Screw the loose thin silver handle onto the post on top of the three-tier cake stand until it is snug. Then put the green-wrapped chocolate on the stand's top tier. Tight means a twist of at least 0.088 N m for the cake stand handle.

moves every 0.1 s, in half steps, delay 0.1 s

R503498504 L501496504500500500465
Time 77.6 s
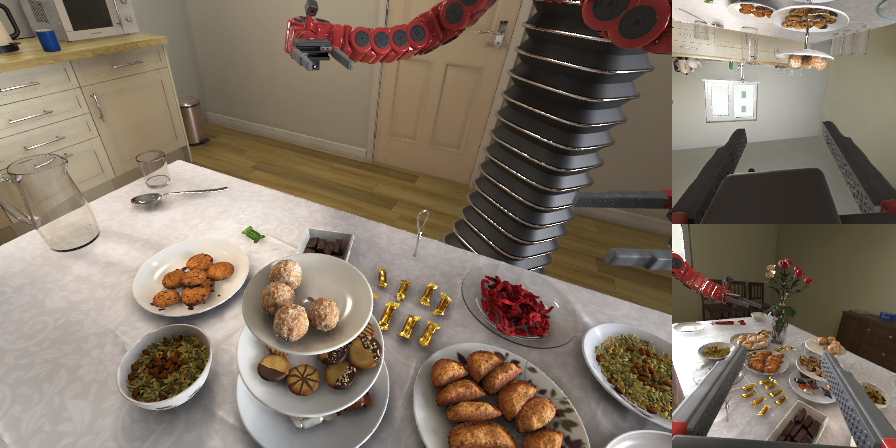C536 R499541443536507407407497464080e518544530 L576559331401507511490517402080e658525362

R503498504 L494492503481506506500
L483486507452514513500
L473488505423520521500
L471496499403518525500e473584495
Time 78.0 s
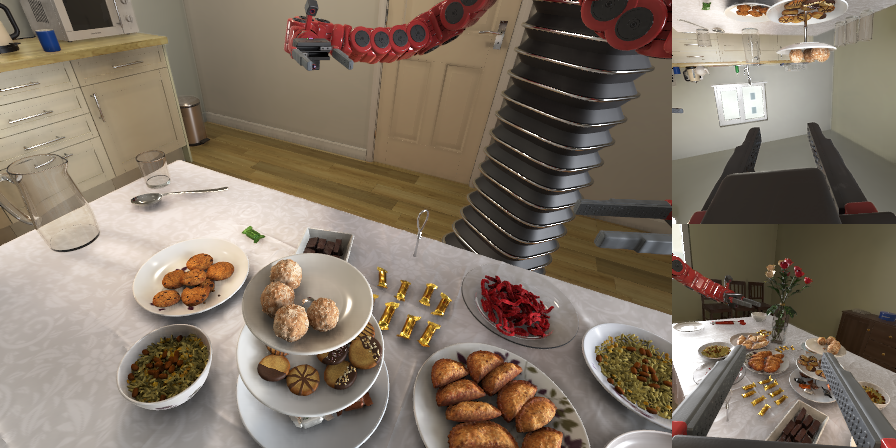C536 R499541444536507407407497464080e518544530 L574557331401505515485498401045e658528361

L476512494397512524500e467586500
L482524491398506522500e463592507
L488534488400500519500e457606521
L491546494397496516500e457606531
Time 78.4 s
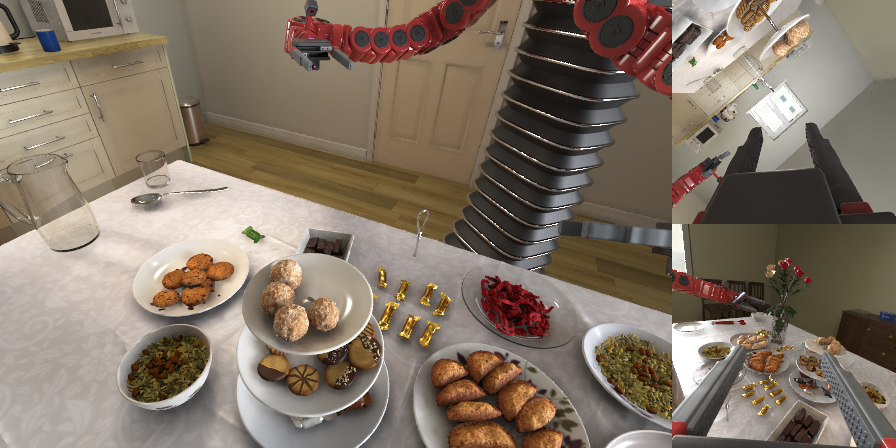C536 R499541443536507407407497464080e518544530 L569560330402503521482438423045e653543361

L492556502394494512500
L496558513390496509500
L499556527387498506500
L500552543386504502500
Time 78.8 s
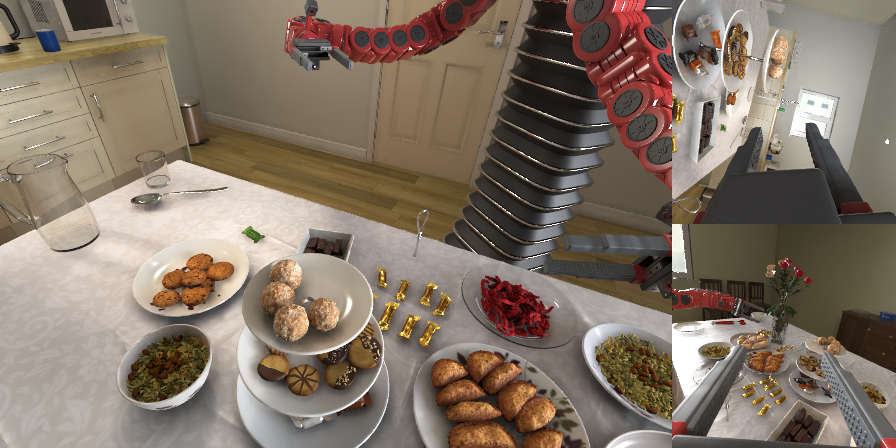C536 R499541444536507407407497464080e518544530 L568570330401508514489403479045e646561367

L499544557385510498500
L498536574385518496500
L496530586387524493500
L495530601388534491500e500534561
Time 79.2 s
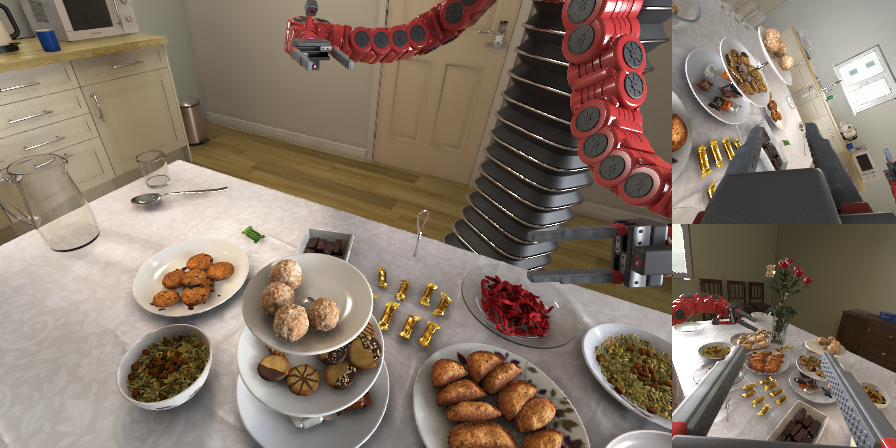C536 R499541444536507407407497464080e518544530 L568579340403520510488413549045e641573379

L495530609390544489500e522520553
L493534622393556486500e539500543
L495544629399566485500e540484539
L498560635407572481500e539468531
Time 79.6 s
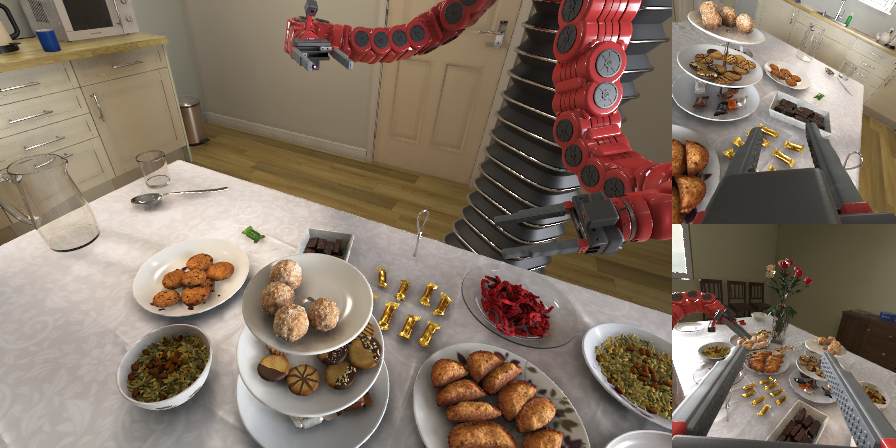C536 R499541444536507407407497464080e518544530 L567586360409538517503465594045e643578391

L499578631420574479500e531456524
L493596624444568474500e507460517
L487602611464558470500e476478511
L480598598482540469500e453500511
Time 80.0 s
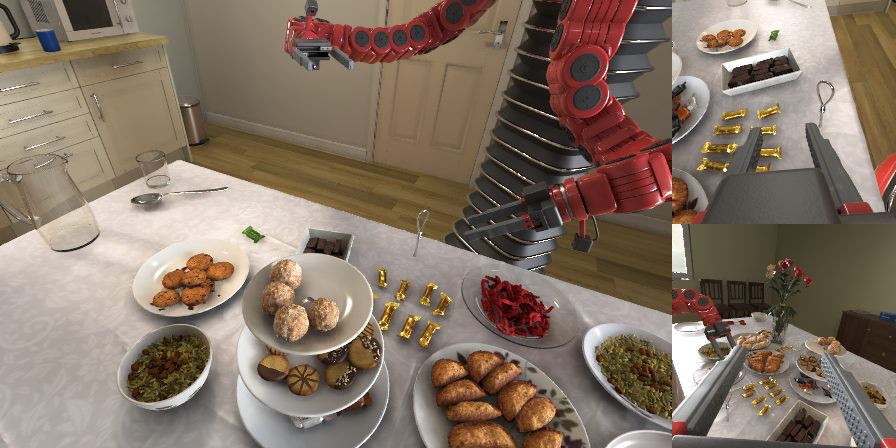C536 R499541444536507407407497464080e518544530 L565601384427561531543505590045e648572397

L477586582492526471500e447510510
L479566561495514474500e455506509
L485548540496506480500
L492524520
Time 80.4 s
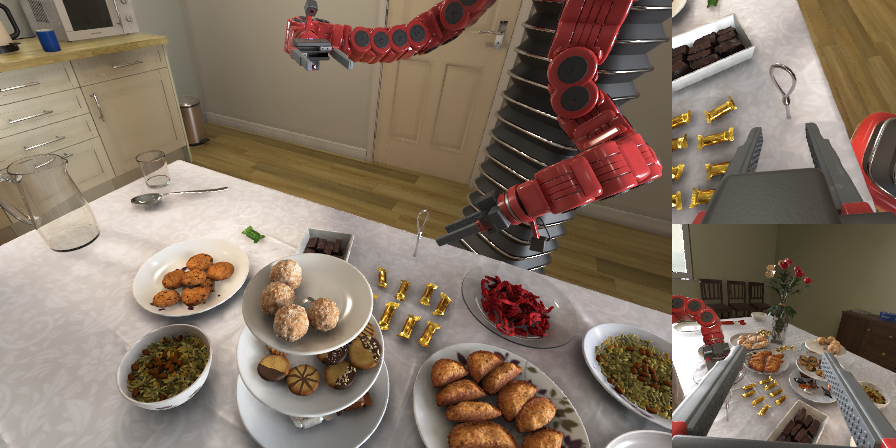C536 R499541444536507407407497464080e518544530 L561616398445575538558502582045e640572399

L497506507499500496500
hold
hold
hold
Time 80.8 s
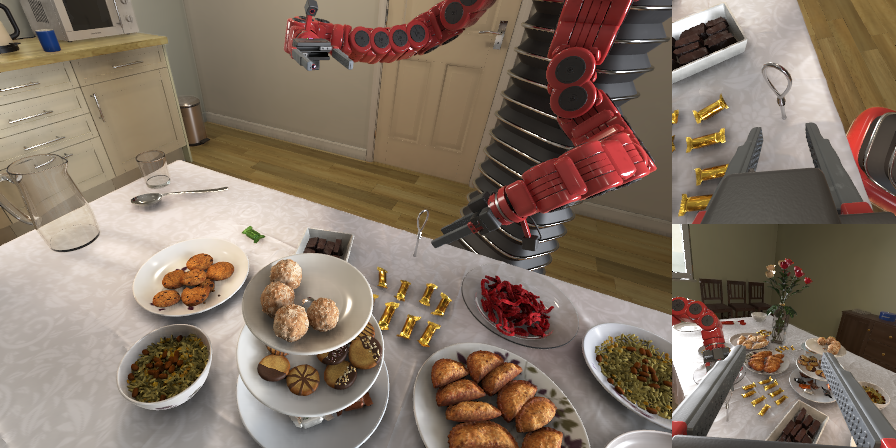C536 R499541444536507407407497464080e518544530 L560618399448577537558500581045e638572399

hold
hold
L500496502
hold
L502496502
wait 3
L495504507500490498490
L488512512498478498500
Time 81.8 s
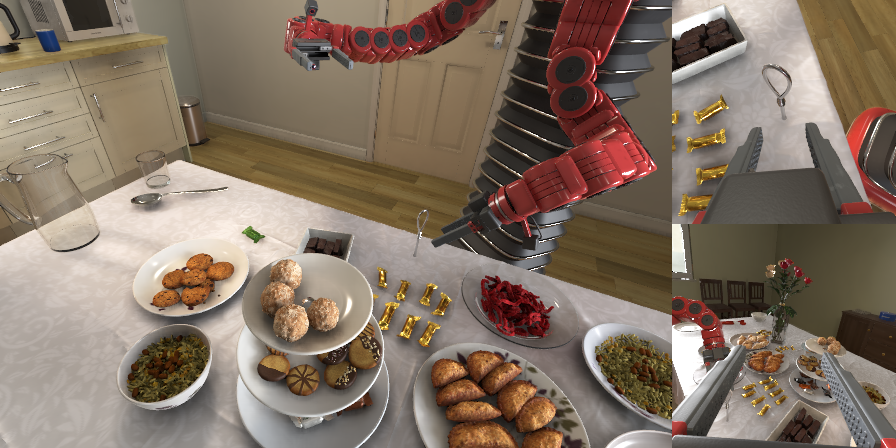C536 R499541444536507407407497464080e518544530 L560618399447577537558500582045e638572399

L480522522498464498500
L477530529500454498500
L473524528500454500500
L470516522500458502500
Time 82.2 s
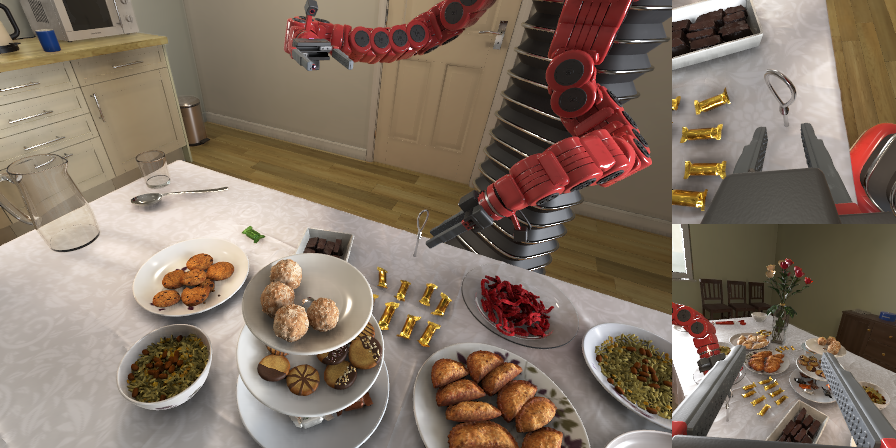C536 R499541444536507407407497464080e518544530 L556622403442578524538500592035e641573406

L474508511501468504500
L477502509501476504500e498498513
L489500504501486504500e501496506
L494498501
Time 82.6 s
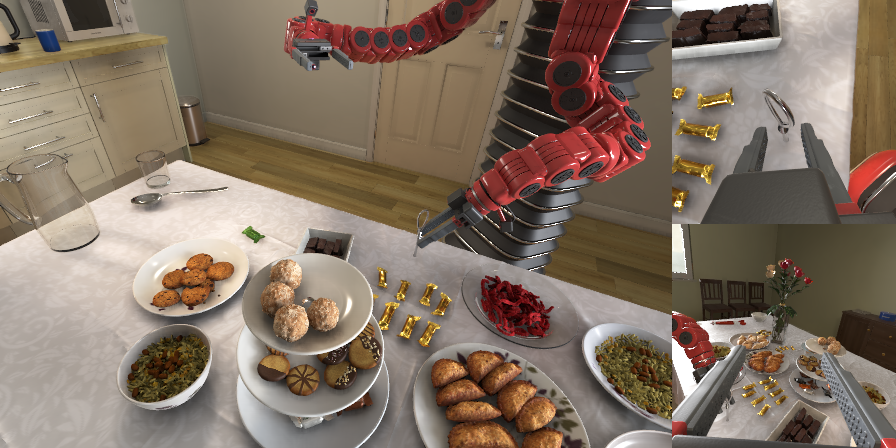C536 R499541444536507407407497464080e518544530 L551624405437577512520500598035e642573411

hold
hold
L502498500500500500500
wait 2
L502498500500500500465
hold
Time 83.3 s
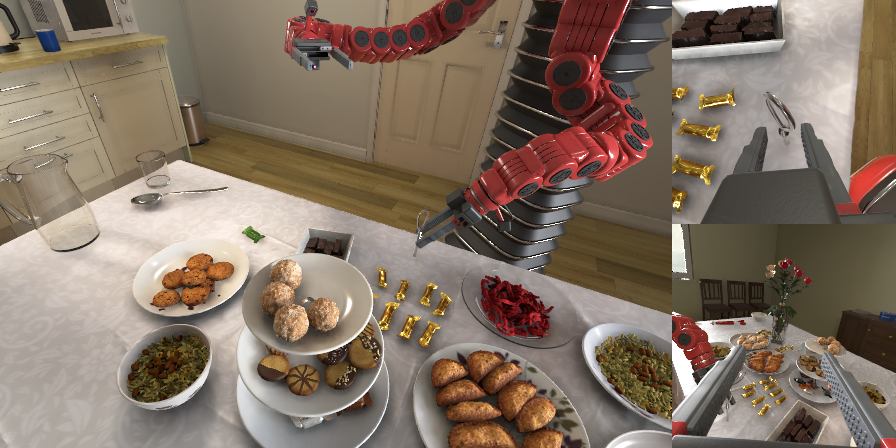C536 R499541444536507407407497464080e518544530 L551624405437577512518500598035e642573411

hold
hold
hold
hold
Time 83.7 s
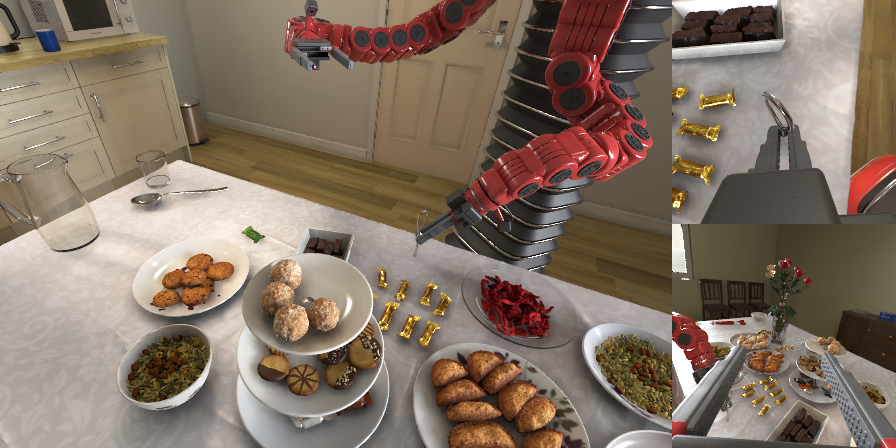C536 R499541444536507407407497464080e518544530 L551624405437577512518500598007e642573411

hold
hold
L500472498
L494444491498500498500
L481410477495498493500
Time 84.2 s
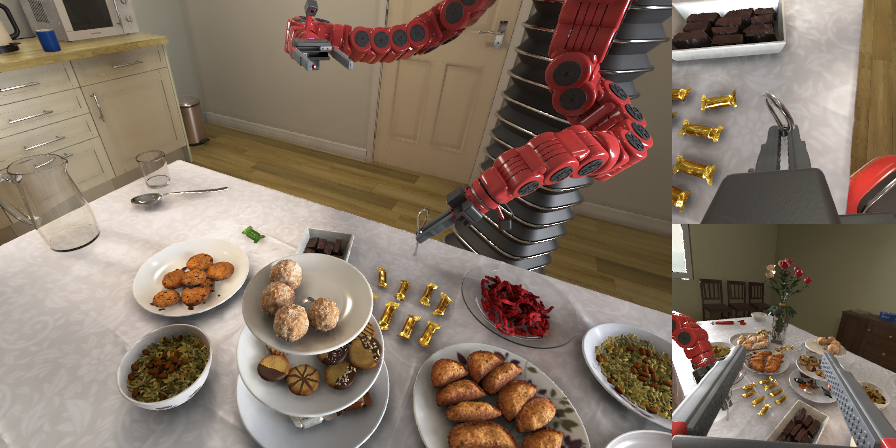C536 R499541444536507407407497464080e518544530 L551622405437577511518500598007e642573411

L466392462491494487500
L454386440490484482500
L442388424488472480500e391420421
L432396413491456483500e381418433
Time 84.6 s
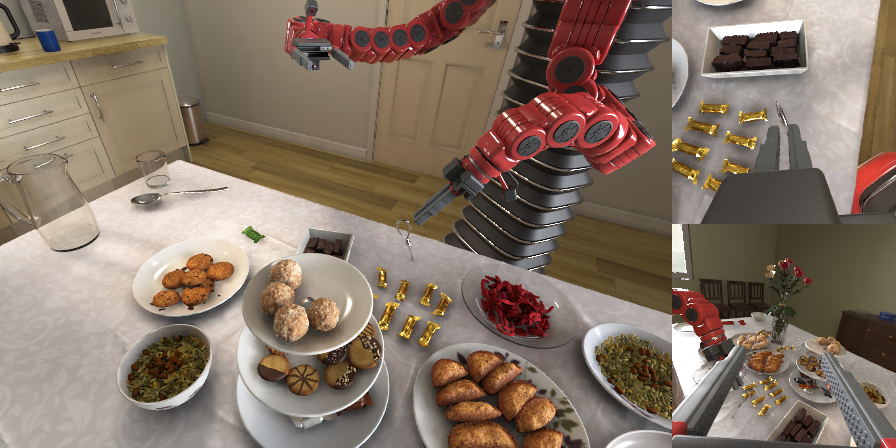C536 R499541444536507407407497464080e518544530 L545604397443582504512504599004e633564402

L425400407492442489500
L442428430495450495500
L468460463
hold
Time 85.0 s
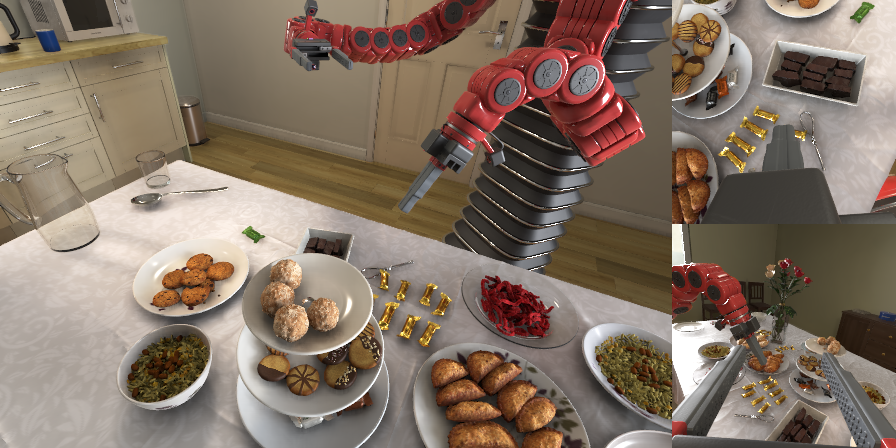C536 R499541444536507407407497464080e518544530 L533588382451586485483508598000e613550392

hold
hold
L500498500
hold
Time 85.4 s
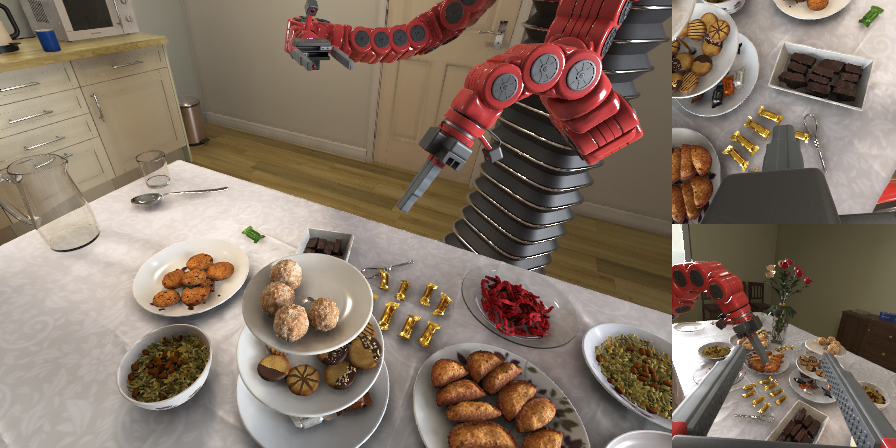C536 R499541444536507407407497464080e518544530 L533588381451586483481508598000e611549391

hold
hold
L508516511501500485535e478488500
L512538520506500470500e453480501
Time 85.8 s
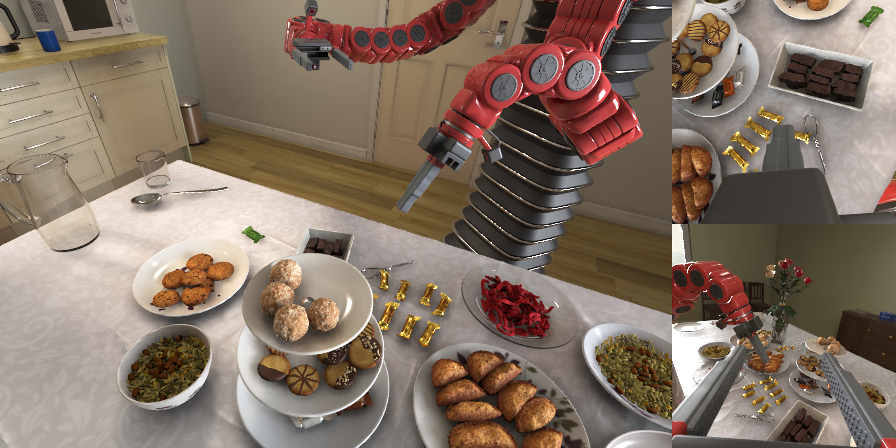C536 R499541444536507407407497464080e518544530 L532588381451586483481509598000e611549391

L495566527517498462500e418496510
Re496498501 L477590527527492460500e392518519
L468604526529488460500
L468606526525488462500
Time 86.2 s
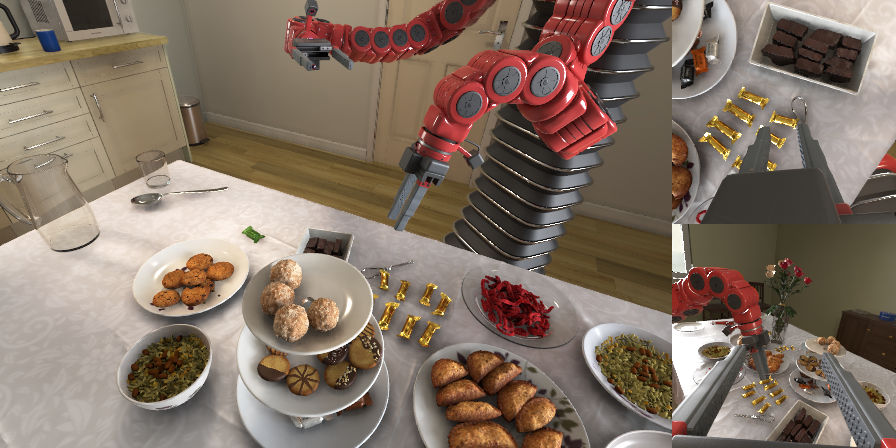C536 R499541444536507407407497464080e518544530 L530601385472596494480501598034e599549392

L476602525519486462500
L495600525514486455500
L514588530508486447500
L538564537505488442500
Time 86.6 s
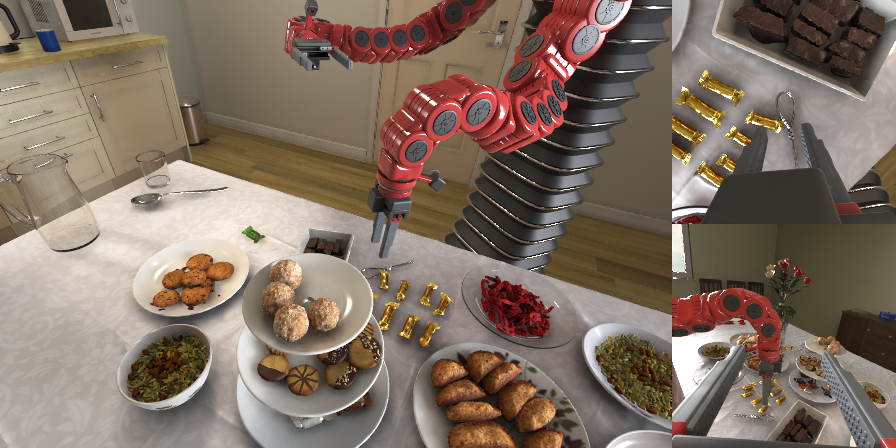C536 R499541444536507407407497464080e518544530 L527620388497600506471494596035e578554400

L548536538505492444500
L542518528507496452500
L532508518509500462500
L516500507504504477500
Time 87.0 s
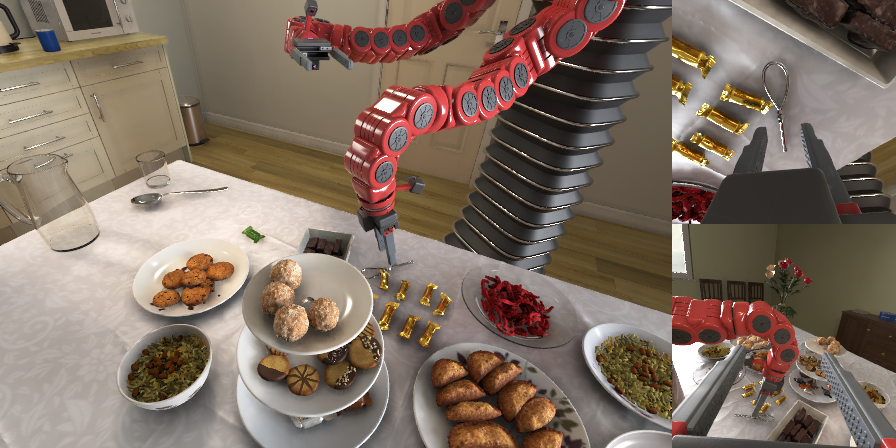C536 R499541444536507407407497464080e518544530 L533628394528595512465498594035e556552412

hold
hold
hold
R504498499 L502496502500500500500
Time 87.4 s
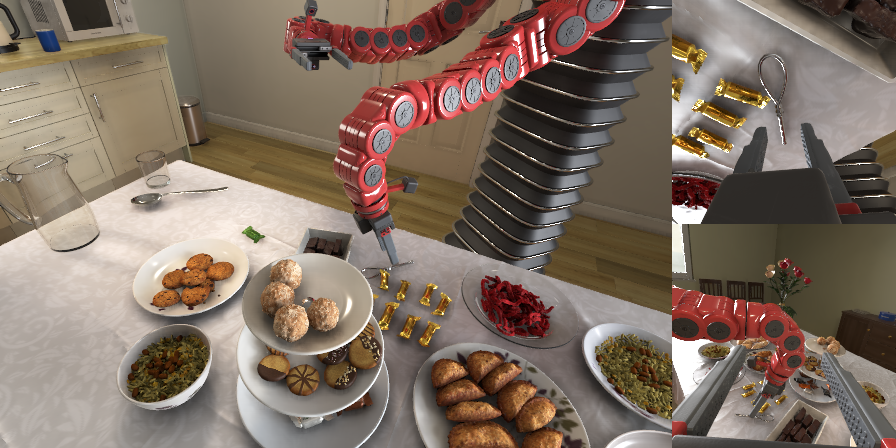C536 R499541444536507407407497464080e518544530 L534628395535593512467500594035e548548414

hold
hold
L508508500500498500489e494492501
L514518499e492492502
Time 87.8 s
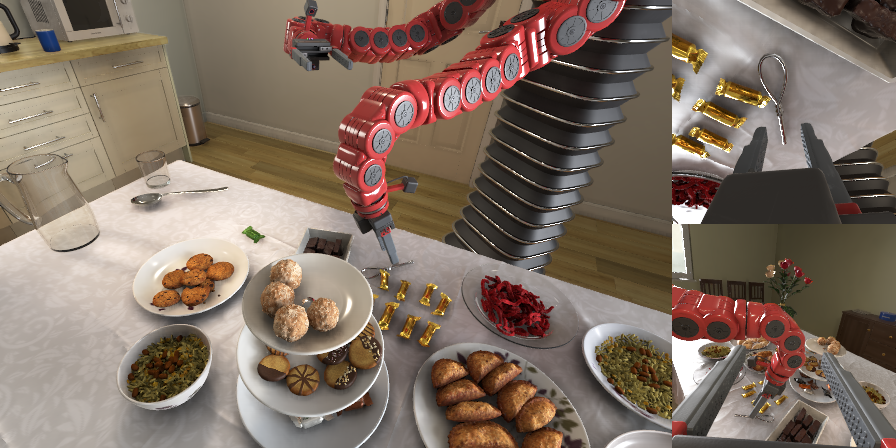C536 R499541444536507407407497464080e518544530 L534628395535593513467500594035e548548414

L518528500500498500500e488488500
L515532501e487490498
L513530502500498500500e486492491
L506524501e489498488
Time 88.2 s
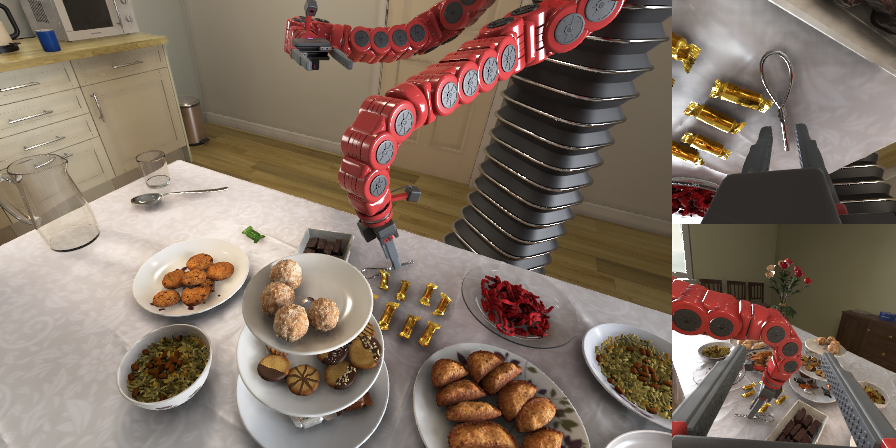C536 R499541444536507407407497464080e518544530 L537633395536593513465500594024e546546414

L504516497e498504490
L504512501e503512495
hold
hold
